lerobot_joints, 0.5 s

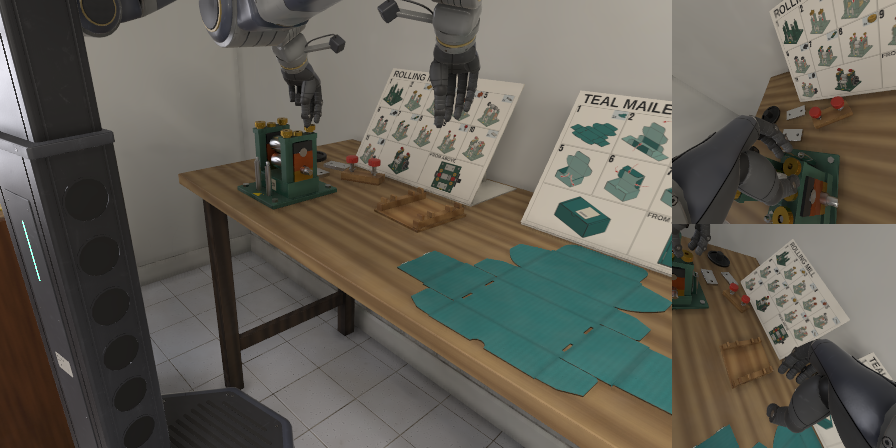R joints 106 100 -89 115 109 -51 -16, 375 -375 247, 0 0 -100, 94 35 0, 44, tips 15 17 124, 22 76 126, 4 76 126, -13 76 121, -27 78 109. L joints 0 102 -107 99 68 -91 123, 442 -24 187, 1 -1 -100, -92 -39 0, 31, tips 15 -24 124, 24 -70 125, 6 -70 125, -10 -41 66, -22 -39 59. Torso joints 581. Base. Camera -405 -717 411, 74 54 -41, 59 -81 0
{"right_j1.pos": 106.4, "right_j2.pos": 100.3, "right_j3.pos": -88.6, "right_j4.pos": 114.6, "right_j5.pos": 109.3, "right_j6.pos": -50.8, "right_j7.pos": -16.0, "right_grip.pos": 45, "right_thumb_x.pos": 15.0, "right_thumb_y.pos": 17.5, "right_thumb_z.pos": 124.2, "right_index_x.pos": 21.5, "right_index_y.pos": 76.0, "right_index_z.pos": 125.7, "right_middle_x.pos": 4.1, "right_middle_y.pos": 76.1, "right_middle_z.pos": 125.7, "right_ring_x.pos": -12.7, "right_ring_y.pos": 76.3, "right_ring_z.pos": 121.2, "right_little_x.pos": -27.4, "right_little_y.pos": 78.3, "right_little_z.pos": 109.0, "left_j1.pos": 0.3, "left_j2.pos": 102.3, "left_j3.pos": -106.8, "left_j4.pos": 98.7, "left_j5.pos": 67.5, "left_j6.pos": -90.7, "left_j7.pos": 123.4, "left_grip.pos": 32, "left_thumb_x.pos": 15.3, "left_thumb_y.pos": -23.7, "left_thumb_z.pos": 124.0, "left_index_x.pos": 24.2, "left_index_y.pos": -69.6, "left_index_z.pos": 125.4, "left_middle_x.pos": 5.9, "left_middle_y.pos": -70.0, "left_middle_z.pos": 125.4, "left_ring_x.pos": -10.0, "left_ring_y.pos": -40.6, "left_ring_z.pos": 65.6, "left_little_x.pos": -21.6, "left_little_y.pos": -38.7, "left_little_z.pos": 59.5, "t1.pos": 580.8, "forward.pos": 0.0, "left.pos": 0.0, "turn_left.pos": 0.0}

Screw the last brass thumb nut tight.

{"right_j1.pos": 106.4, "right_j2.pos": 100.3, "right_j3.pos": -88.6, "right_j4.pos": 114.7, "right_j5.pos": 109.3, "right_j6.pos": -50.8, "right_j7.pos": -16.0, "right_grip.pos": 45, "right_thumb_x.pos": 15.2, "right_thumb_y.pos": 17.3, "right_thumb_z.pos": 124.2, "right_index_x.pos": 21.5, "right_index_y.pos": 76.7, "right_index_z.pos": 125.6, "right_middle_x.pos": 4.2, "right_middle_y.pos": 76.2, "right_middle_z.pos": 125.7, "right_ring_x.pos": -12.6, "right_ring_y.pos": 76.3, "right_ring_z.pos": 121.2, "right_little_x.pos": -27.4, "right_little_y.pos": 78.4, "right_little_z.pos": 109.0, "left_j1.pos": -5.5, "left_j2.pos": 98.6, "left_j3.pos": -106.1, "left_j4.pos": 89.9, "left_j5.pos": 72.6, "left_j6.pos": -100.7, "left_j7.pos": 135.7, "left_grip.pos": 32, "left_thumb_x.pos": 15.4, "left_thumb_y.pos": -23.5, "left_thumb_z.pos": 124.1, "left_index_x.pos": 24.2, "left_index_y.pos": -69.6, "left_index_z.pos": 125.4, "left_middle_x.pos": 5.9, "left_middle_y.pos": -70.1, "left_middle_z.pos": 125.3, "left_ring_x.pos": -10.0, "left_ring_y.pos": -40.6, "left_ring_z.pos": 65.3, "left_little_x.pos": -21.3, "left_little_y.pos": -38.6, "left_little_z.pos": 59.4, "t1.pos": 580.8, "forward.pos": 0.0, "left.pos": 0.0, "turn_left.pos": 0.0}
